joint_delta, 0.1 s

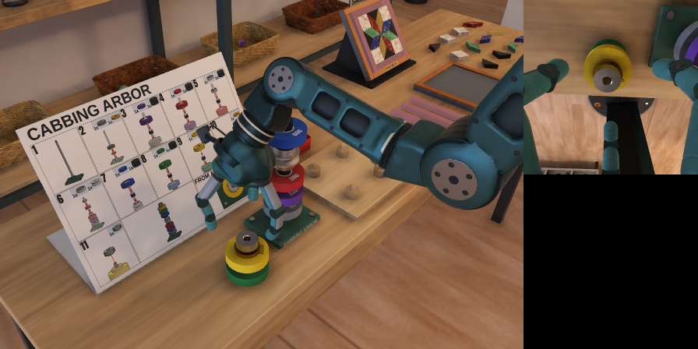R joints 1 13 87 34 -79 122, 494 58 125, 0 1 -100, -54 -84 0, 96, tips 0 -56 152, 48 28 152, -49 28 153. Torso joints 814. Base. Camera 78 521 694, 50 -61 -61, -77 -64 0

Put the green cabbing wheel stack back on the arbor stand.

R491488481501528478501t500500500i500500500m500500500 B500500500
